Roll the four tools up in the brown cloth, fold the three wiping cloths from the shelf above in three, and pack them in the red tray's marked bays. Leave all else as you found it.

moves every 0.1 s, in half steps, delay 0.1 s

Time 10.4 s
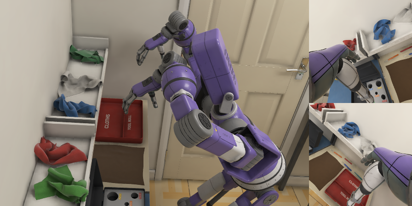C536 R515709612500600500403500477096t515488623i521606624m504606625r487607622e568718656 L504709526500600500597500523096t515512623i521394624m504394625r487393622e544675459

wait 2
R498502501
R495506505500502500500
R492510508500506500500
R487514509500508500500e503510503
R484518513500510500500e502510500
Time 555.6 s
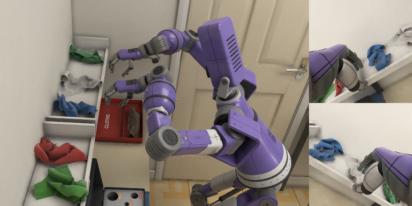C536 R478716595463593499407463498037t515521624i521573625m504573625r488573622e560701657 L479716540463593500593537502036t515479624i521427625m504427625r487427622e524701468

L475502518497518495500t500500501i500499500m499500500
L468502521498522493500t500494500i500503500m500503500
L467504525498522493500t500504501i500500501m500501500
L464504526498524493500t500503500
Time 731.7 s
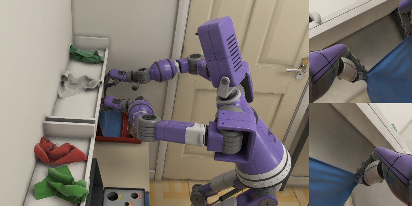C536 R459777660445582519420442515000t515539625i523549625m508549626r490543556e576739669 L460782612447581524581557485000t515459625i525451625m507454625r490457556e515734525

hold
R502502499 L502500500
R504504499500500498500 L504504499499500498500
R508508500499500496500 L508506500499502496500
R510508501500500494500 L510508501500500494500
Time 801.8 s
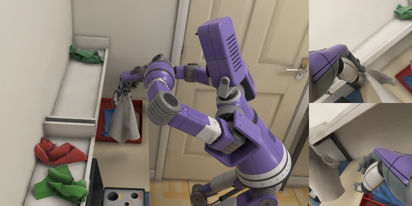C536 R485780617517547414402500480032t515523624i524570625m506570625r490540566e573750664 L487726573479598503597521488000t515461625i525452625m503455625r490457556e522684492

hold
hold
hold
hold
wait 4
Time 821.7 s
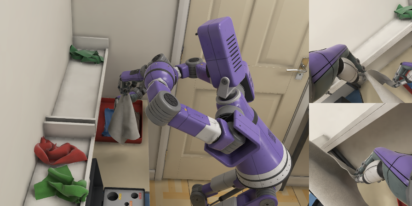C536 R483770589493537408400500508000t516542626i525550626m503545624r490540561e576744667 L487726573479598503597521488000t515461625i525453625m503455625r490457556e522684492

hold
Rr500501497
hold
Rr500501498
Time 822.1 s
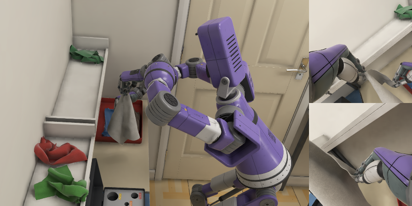C536 R483770589493537408400500508000t516542626i525550626m503545624r490540558e576744667 L487726573479598503597521488000t515461625i525453625m503455625r490457556e522684492

Rr500501499
Rr500501499
Rr500501499
Rr500501499
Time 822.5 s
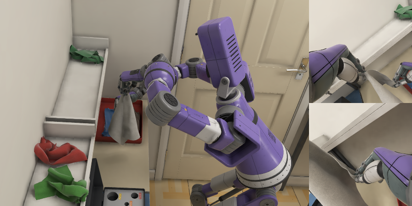C536 R483770589493537408400500508000t516542626i525550626m503545624r490542556e576744667 L487726573479598503597521488000t515461625i525453625m503455625r490457556e522684492

hold
hold
hold
hold
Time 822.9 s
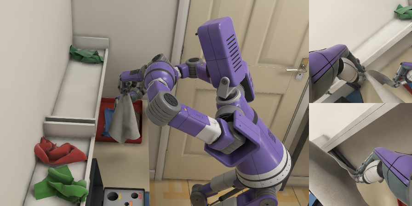C536 R483770589493537408400500508000t516542626i525550626m503545624r490543556e576744667 L487726573479598503597521488000t515461625i525453625m503455625r490457556e522684492

hold
hold
hold
hold
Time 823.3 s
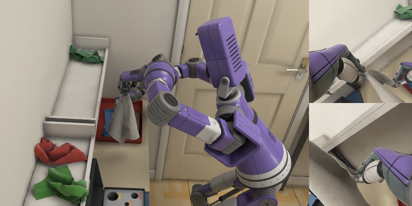C536 R483770589493537408400500508000t516542626i525550626m503545624r490543556e576744667 L487726573479598503597521488000t515461625i525453625m503455625r490457556e522684492

hold
hold
R501496504502500499500 L499500504
R500490508506502500500 L499500506
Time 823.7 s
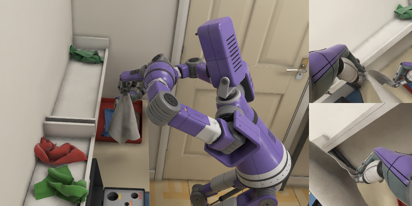C536 R483770589493537408400500508000t516542626i525550626m503545624r490543556e576744667 L487726573479598503597521488000t515461625i525453625m503455625r490457556e522684492

R500484515510502501500 L499498510502500499500
R501482521515502500500 L500498515502502499500
R501480527516502500500e505448514 L499498518502502499500
R501476527518502501500e503446511 L499500520
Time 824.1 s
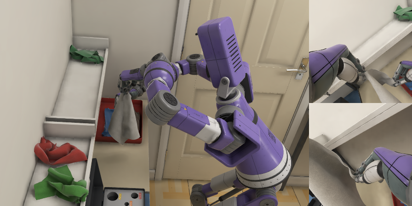C536 R483768592492543410400500509000t516542626i525550626m503545624r490543556e576738669 L487725575480598504597521488000t515461625i525453625m503455625r490457556e522684494

R501474529518502501500 L499500520502502499500
R502476525519502499500 L499500518
R501476527519502499500 L497500518502502499500
R501476527518502501500 L499500520
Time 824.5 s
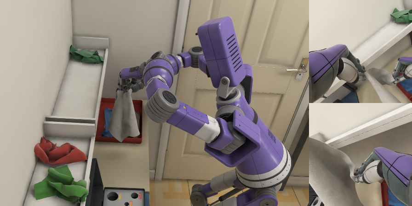C536 R483763598490554417401499511000t516542626i525550626m503545624r490543556e577729671 L487725579481598505597520487000t515461625i525453625m503455625r490457556e521684497

R501476527518502501500 L499502520502502499500
R501476527519504499500 L499502520
R499474527521504499500 L499502520504502499500
R502476525520502501500m502494497 L499504520
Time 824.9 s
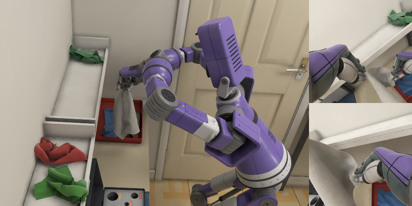C536 R484759604489565425401497512000t516542625i525550626m503545624r490543556e579723672 L487726583482598507597519486000t515461625i525453625m503455625r490457556e521685500

R502476525518502501500 L499506520
R502476525519502499500 L499508518502502500500
R499476527519502499500 L499508518
R499476527518502501500 L499508518502502499500
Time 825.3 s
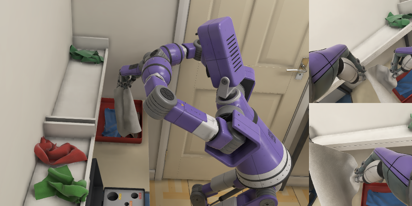C536 R484754609487575435401495514000t516542625i525550626m505545625r490543556e581719673 L487727587482598509597519485000t515461625i525453625m503455625r490457556e520686503

R502478525518502501500 L499508518
R502478525518502501500 L499508518
R501478527518502501500e504478499 L497510518502500500500e500500515
R501478529518504501500 L499510518
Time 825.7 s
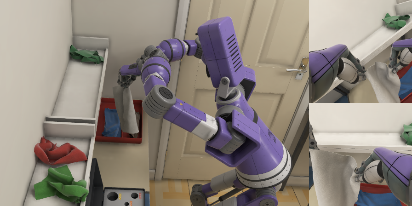C536 R484750615487582445401494514000t516543625i525551626m505546625r490543555e582716673 L487728591483598510597519484000t515461625i525453625m503455625r490457556e519687506

R501480529519504499500 L499510518502502499500
R502484532519502499500 L499510518
R500486533518502501500 L499510518
R501490535518504501500 L499510518502502500500
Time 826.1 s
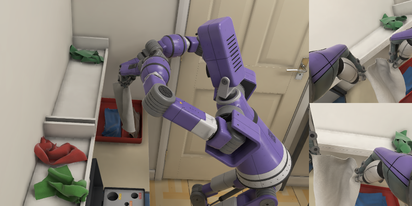C536 R484746622486589456402492516000t516543625i525551626m505546625r490543555e583713673 L486731595484598511597518484000t515461625i525453625m503455625r490457556e519688509

R501490535518504501500 L499510518
R501492537517502498500 L499510518
R501494537517502498500 L499510518502500499500
R500494539516504500500 L499512518
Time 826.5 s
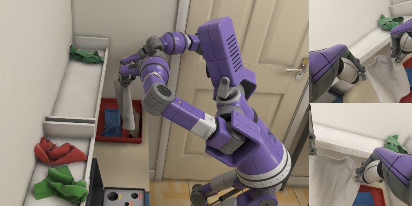C536 R484744630485594468402490516000t516543625i525551626m505545625r490543555e584711673 L486733599484598512597518483000t515461625i525453625m503455625r490457556e519689512

R501494537516504500500 L500510516
R500494539516504500500 L499510518502502500500
R501494537518502501500 L499510518
R500494539518502501500 L499512518
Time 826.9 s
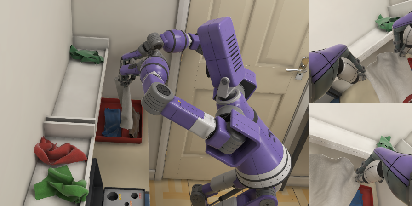C536 R485743638485597480402488518000t516543625i525551626m505545625r490543555e585711673 L486735603484598514597518483000t515461625i525453625m503455625r490457556e518691515

R501496537517504498500e502488499 L499510518502500500500
R502494540517504498500 L499510518502500499500e502502517
R501494537516504500500 L500510516502502499500
R501496537516504500500 L500510516
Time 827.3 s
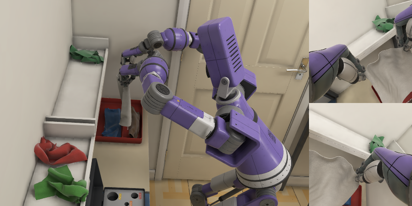C536 R485742646485599492403486518000t516543625i525551626m505545625r490543555e586709673 L486737606485598515597518483000t515461625i525453625m503455625r490457556e518692519

R501496537516504500500 L499512518
R501494537516502500500 L499510518502500500500
R502496533515502500500 L500510516
R501496529515502500500 L499508512502502499500
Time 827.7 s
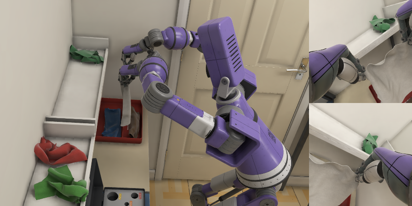C536 R485741655485599504403484519000t516543625i525551626m505545625r490543555e587709674 L486739610485598516597518482000t515461625i525453625m503455625r490457556e518694522

R499496520510502501500 L498506510
R498496514508502500500 L499502506
L501502504
hold
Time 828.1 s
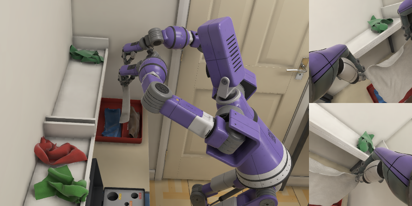C536 R485741660485598511403483519000t516543625i525551626m505545625r490543555e587709674 L486740612486598517597517482000t515461625i525453625m503455625r490457556e518695523

hold
hold
hold
hold
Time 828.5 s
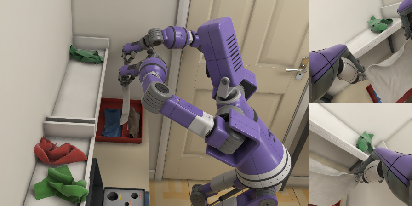C536 R485740660485598512403483519000t516543625i525551626m505545625r490543555e587709674 L486741612486598517597517482000t515461625i525453625m503455625r490457556e518695523

hold
hold
hold
hold
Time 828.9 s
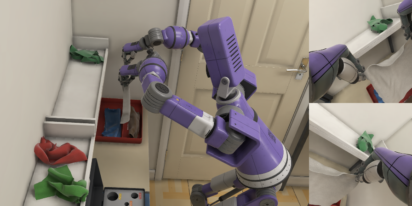C536 R485740660485598512403483519000t516543625i525551626m505545625r490543555e587709674 L486741612486598517597517482000t515461625i525453625m503455625r490457556e518695523

hold
hold
hold
hold
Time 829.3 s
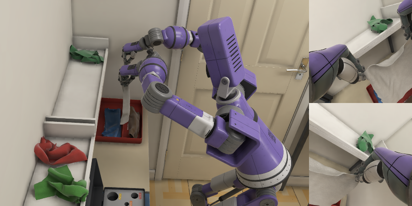C536 R485740660485598512403483519000t516543625i525551626m505545625r490543555e587709674 L486741612486598517597517482000t515461625i525453625m503455625r490457556e518695523

hold
hold
hold
hold
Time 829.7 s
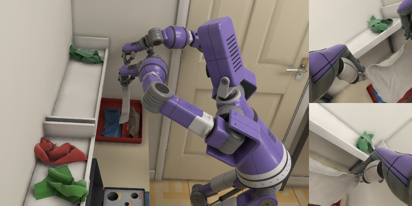C536 R485740660485598512403483519000t516543625i525551626m505545625r490543555e587709674 L486741612486598517597517482000t515461625i525453625m503455625r490457556e518695523

hold
hold
hold
hold
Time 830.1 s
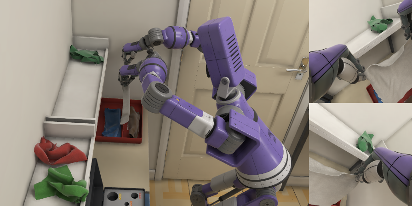C536 R485740660485598512403483519000t516543625i525551626m505545625r490543555e587709674 L486741612486598517597517482000t515461625i525453625m503455625r490457556e518695523

hold
hold
hold
hold
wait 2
